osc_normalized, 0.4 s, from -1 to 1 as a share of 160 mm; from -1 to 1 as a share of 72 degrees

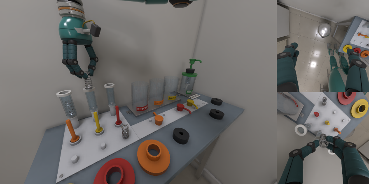R 519 -158 227, -1 0 -100, -43 90 1, 15, tips 0 -17 145, 12 16 146, -12 15 147. L 490 290 369, 0 0 -100, 0 -100 0, 126, tips 0 75 145, 12 -74 147, -12 -74 147. Base. Head -45 24. Camera 174 -65 294, 65 -64 -41, -70 -71 0

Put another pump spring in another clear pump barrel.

[0.184, -0.042, 0.004, 0.000, 0.000, 0.000, 0.99, 0.000, 0.000, 0.000, 0.000, 0.000, 0.000, 0.000, 0.000, 0.000, 0.000, 0.000, 0.000, 0.000, 0.000, 0.000, -1.00, 0.000, 0.000, 0.000, 0.000, 0.000, 0.000, 0.000, 0.000, 0.000, 0.000, 0.000, 0.000, 0.000, 0.000]
